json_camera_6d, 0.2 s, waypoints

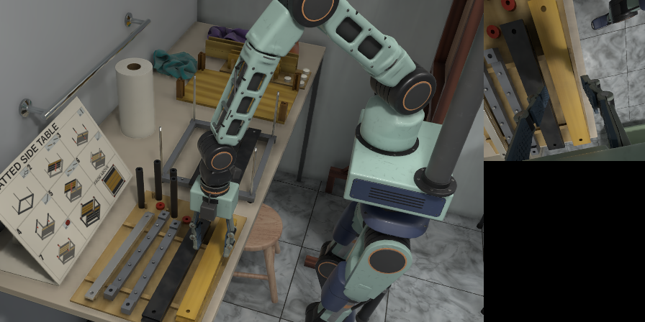R -70 196 1270, -7 77 63, 96 22 -17, 62. Camera 1049, 7 -77 -63
{"arm": {"position": [-0.070, 0.196, 1.270], "rotation": [0.271, -0.593, 0.758, 0.960, 0.220, -0.171], "gripper": 0.062}}

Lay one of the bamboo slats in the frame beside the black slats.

{"arm": {"position": [-0.072, 0.209, 1.280], "rotation": [0.271, -0.592, 0.759, 0.960, 0.221, -0.170], "gripper": 0.062}}
